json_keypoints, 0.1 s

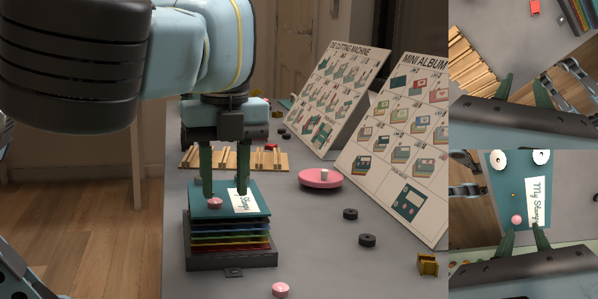R 417 -218 114, 1 0 -100, 99 10 1, 38. L 403 97 130, 0 -1 -100, -81 -59 1, 42. Base. Camera 343 -842 348, 11 96 -27, 99 -12 0
{"right": {"points": [416.6, -217.4, 234.2, 388.7, -220.7, 114.1, 446.1, -214.8, 114.4]}, "left": {"points": [403.8, 98.0, 249.9, 378.2, 78.9, 130.2, 428.5, 115.3, 129.7]}, "base": [0.0, 0.0, 0.000]}

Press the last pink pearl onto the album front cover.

{"right": {"points": [444.1, -261.4, 211.6, 416.1, -264.3, 91.4, 473.6, -259.4, 91.7]}, "left": {"points": [403.9, 97.7, 249.7, 378.3, 78.6, 130.0, 428.5, 115.1, 129.5]}, "base": [0.1, 0.1, 0.000]}
